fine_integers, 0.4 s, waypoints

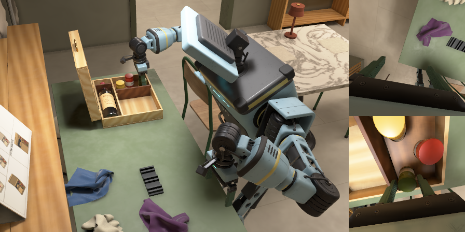R 281 -567 75, -8 2 -100, -14 -99 -1, 54. L 400 381 284, 0 0 -100, 0 -100 0, 110. Base. Camera 888 1020 1192, -35 -70 -62, -90 43 3
28149,-56750,7517,-31176,2186,1309,5407,40024,38112,28380,31386,9,39,11000,0,0,0

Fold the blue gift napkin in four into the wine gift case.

28135,-56750,9306,-31192,2184,1272,5407,40028,38106,28379,31419,28,-8,11000,-52,0,0
